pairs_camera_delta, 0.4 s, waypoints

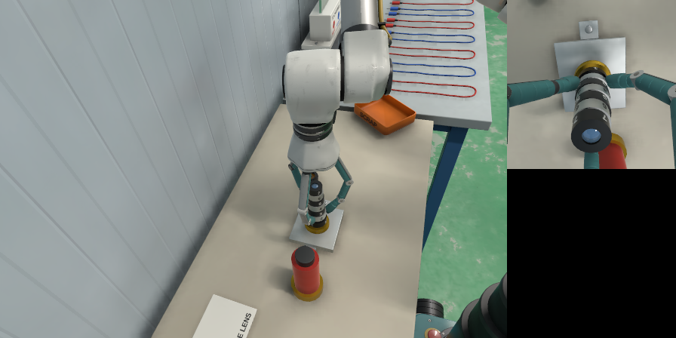R 122 80 679, 15 69 71, 54 54 -64, 30, tips 0 -20 199, 20 12 199, -19 11 199. Camera 614, -15 -69 -71

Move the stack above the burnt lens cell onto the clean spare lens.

position x=+1 y=+4 z=+4 grip=-15 thumb thumb_x=+0 thumb_y=+8 thumb_z=-2 index index_x=-11 index_y=-7 index_z=-4 middle middle_x=+11 middle_y=-5 middle_z=-3
